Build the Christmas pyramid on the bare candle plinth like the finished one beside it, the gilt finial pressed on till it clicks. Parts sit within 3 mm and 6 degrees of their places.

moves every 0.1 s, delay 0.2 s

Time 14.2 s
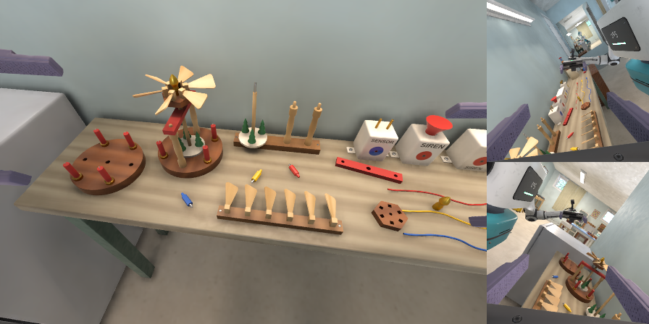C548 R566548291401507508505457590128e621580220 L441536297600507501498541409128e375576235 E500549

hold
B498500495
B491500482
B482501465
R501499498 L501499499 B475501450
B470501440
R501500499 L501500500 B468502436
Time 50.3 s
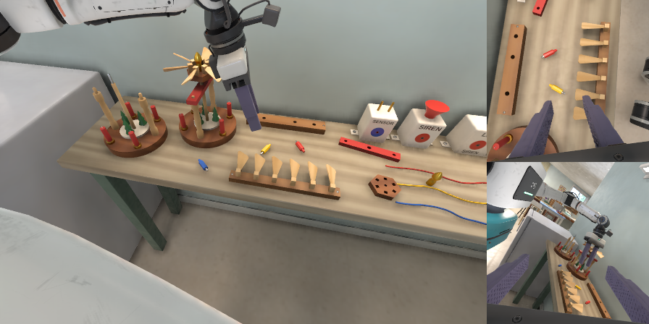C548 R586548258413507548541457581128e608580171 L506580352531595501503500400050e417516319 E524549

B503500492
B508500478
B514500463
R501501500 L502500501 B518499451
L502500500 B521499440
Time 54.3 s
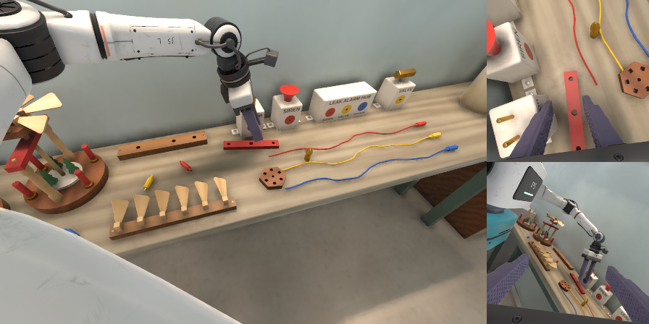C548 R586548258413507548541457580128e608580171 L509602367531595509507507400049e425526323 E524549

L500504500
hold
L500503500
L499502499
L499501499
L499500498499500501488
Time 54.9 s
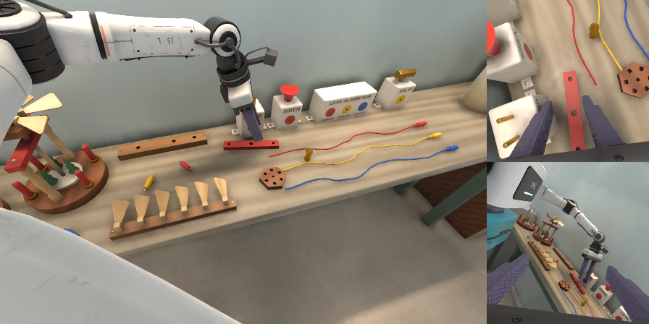C548 R586548258413507548541457580128e608580171 L509601366531595507506506400050e424526323 E524549

L501498497497501505500
L503495496496502508487
L505495496496502510500
L505497497496501510500
L503499499497500506500
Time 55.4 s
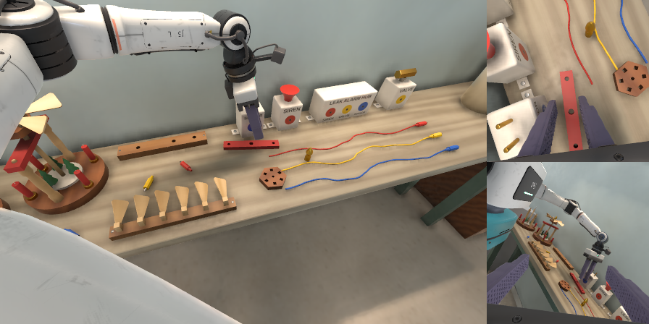C548 R586548258413507548541457581128e608580171 L510600365523597503504502400037e429525323 E524549

L501500500499500502500
hold
hold
hold
hold
hold
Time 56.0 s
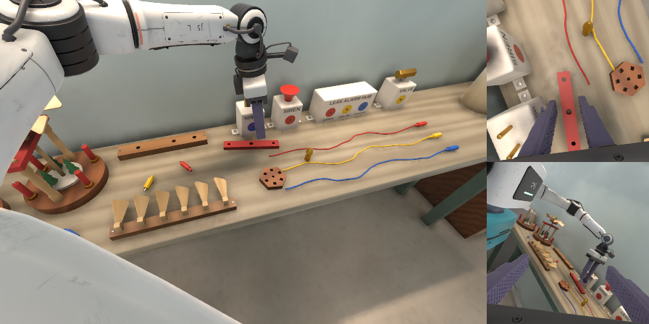C548 R586548258413507548541457581128e608580171 L511600364516599499504499400037e438524324 E524549

hold
L500500499
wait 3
L501511502501500500500
L502521503
L502523502
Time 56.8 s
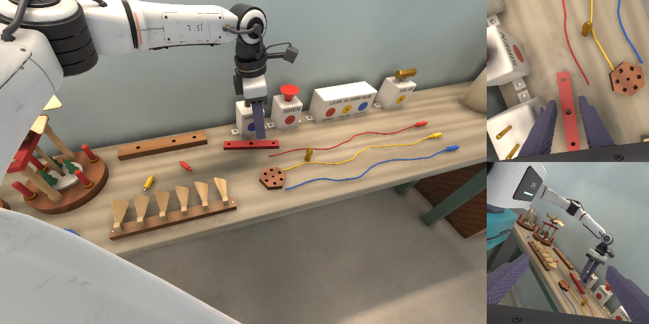C548 R586548258413507548541457581128e608580171 L511600364516599499504499400037e437524324 E524549

L502520501
L502518500
L502516500
L501508500501500501500
L500502500
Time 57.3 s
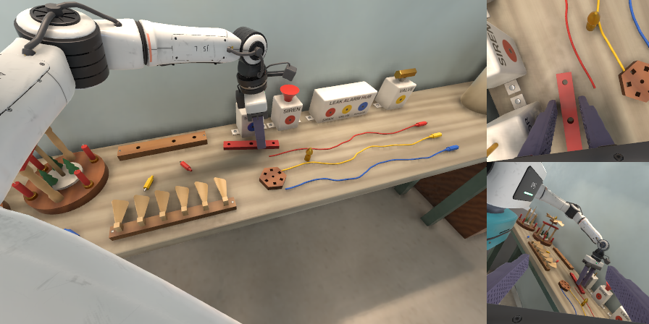C548 R586548258413507548541457581128e608580171 L512612365516599500504499400037e440530325 E524549

hold
hold
L500500500500500499463
hold
hold
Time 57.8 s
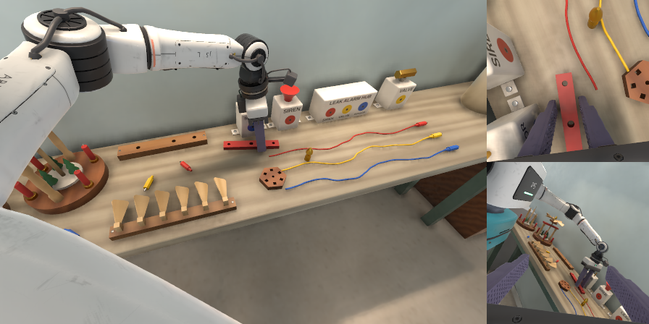C548 R586548258413507548541457581128e608580171 L512613365515599501504500400037e440530325 E524549

hold
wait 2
L500499500
L501490497
L501478493
L497467489500501501500e492479498
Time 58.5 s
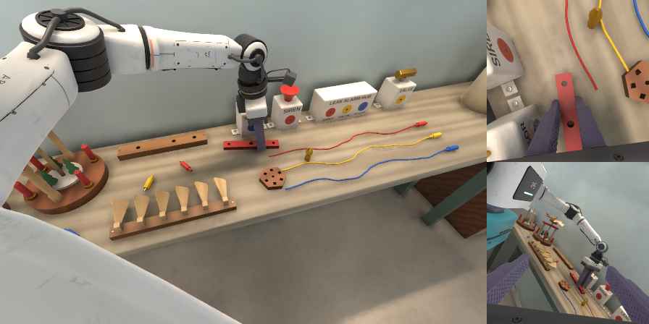C548 R586548258413507548541457581128e608580171 L512613365516599501504500400025e440530325 E524549

L491462486499502501500
L479462484499503500500
L468464481499503500500
L461467481499504500500
L458471481499504501500
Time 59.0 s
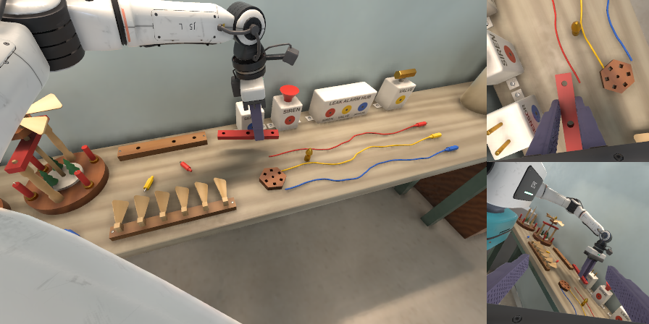C548 R586549258413507548541457581128e608580171 L506594357516599501500501400025e427519322 E524549

L456473482499505501500
L455474482500505501500
L454475482499505501500
L454475482499505501500
L454475483499505501500e465500476
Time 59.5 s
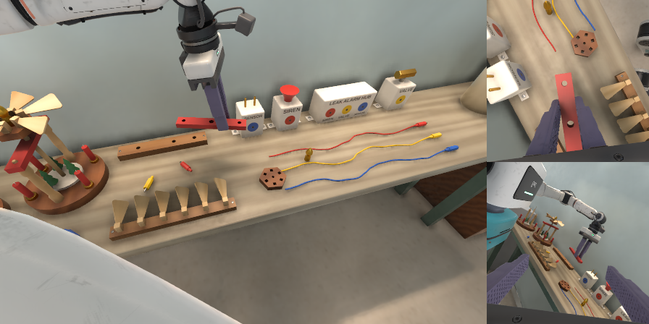C548 R586549258413507548541457581128e608580171 L485580348516599500493501400025e408516315 E524549

L453475483499505501500e467503475
L454475482499504501500e470506475
L454475482499504501500
L454475483499504501500
L456475483499504501500
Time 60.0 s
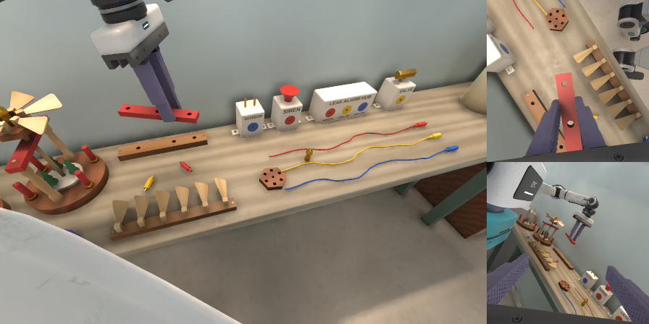C548 R586549258413507548541457581128e608580171 L460566339515599499485501401025e388518301 E524549

L461477484499503501500
L469480488500502501500
L482488494
L494496498
hold
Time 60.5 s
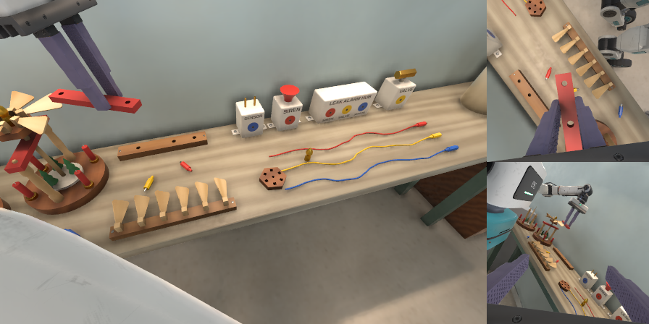C548 R586549258413507548541457580128e608580171 L439553330515599498479501402025e378524290 E524549

hold
B500500501
B497500508
B492500521
L499500499 B487500536
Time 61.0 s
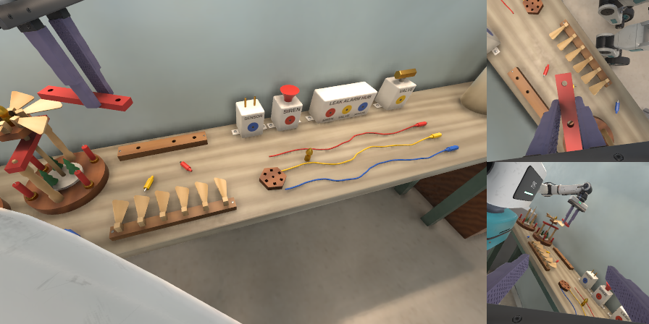C548 R586549258413507548541457580128e608580171 L437552330514599497479500402025e378524290 E524549

R499499500 B483499549
L499500499 B479499559
L499499499 B476499566
R499500500 B475498570
B475498571
